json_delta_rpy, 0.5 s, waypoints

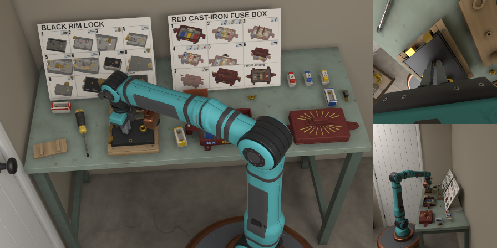R 232 543 60, 1 0 -100, 100 -4 1, 9. Camera -770 -70 1521, 58 22 -78, 31 -95 -4

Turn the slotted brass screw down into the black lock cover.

{"arm": {"position": {"x": -0.5, "y": 0.2, "z": -0.3}, "rotation": {"roll": 0.1, "pitch": 0.2, "yaw": -2.3}, "grip": 0.00}}
